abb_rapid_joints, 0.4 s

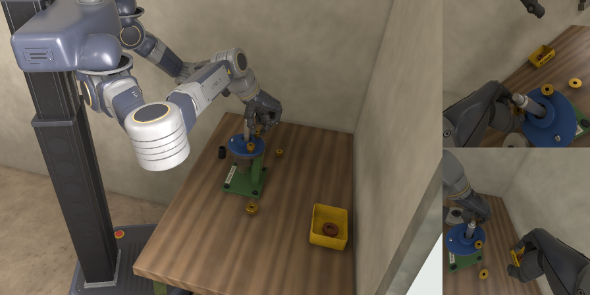R joints 61 98 -82 116 77 -65 42, 464 -174 307, 0 0 -100, 95 31 0, 17, tips 14 24 125, 15 70 126, 7 43 74, -10 41 66, -22 40 60. L joints 19 48 -64 99 28 -84 31, 496 -6 188, 0 0 -100, -90 44 0, 8, tips 15 -31 124, 15 -63 125, 7 -44 71, -10 -40 63, -21 -39 57. Torso joints 581. Base. Camera 248 -970 821, 11 81 -58, 99 -12 2
T_ROB_R: MoveAbsJ [61.4,97.9,-82.1,116.0,76.8,-64.8,42.0], vmax, fine, tool0;
T_ROB_R: g_MoveTo 17.1;
T_ROB_R: Set_thumb [14.5,24.3,124.5];
T_ROB_R: Set_index [15.1,69.5,125.5];
T_ROB_R: Set_middle [6.6,43.2,73.9];
T_ROB_R: Set_ring [-10.2,40.6,66.2];
T_ROB_R: Set_little [-21.7,39.6,59.6];
T_ROB_L: MoveAbsJ [18.8,48.2,-64.1,99.2,28.0,-83.7,31.1], vmax, fine, tool0;
T_ROB_L: g_MoveTo 8.0;
T_ROB_L: Set_thumb [15.3,-30.6,124.0];
T_ROB_L: Set_index [15.1,-63.4,125.0];
T_ROB_L: Set_middle [6.8,-43.8,71.2];
T_ROB_L: Set_ring [-9.8,-40.4,63.2];
T_ROB_L: Set_little [-21.0,-39.4,57.1];
Set_torso [581.5];
Set_base [0.0,0.0,0.0];

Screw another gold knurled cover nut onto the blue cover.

T_ROB_R: g_MoveTo 16.8;
T_ROB_R: Set_thumb [14.4,24.0,124.0];
T_ROB_R: Set_index [15.7,69.1,125.5];
T_ROB_R: Set_middle [6.6,43.7,73.5];
T_ROB_R: Set_ring [-10.3,40.7,66.0];
T_ROB_R: Set_little [-21.5,39.6,59.7];
T_ROB_L: MoveAbsJ [20.8,48.9,-63.8,98.2,34.3,-80.5,21.7], vmax, fine, tool0;
T_ROB_L: g_MoveTo 0.0;
T_ROB_L: Set_thumb [18.3,-61.2,111.3];
T_ROB_L: Set_index [20.8,-35.3,112.5];
T_ROB_L: Set_middle [6.8,-43.9,66.5];
T_ROB_L: Set_ring [-9.7,-40.4,58.5];
T_ROB_L: Set_little [-20.9,-40.2,53.5];
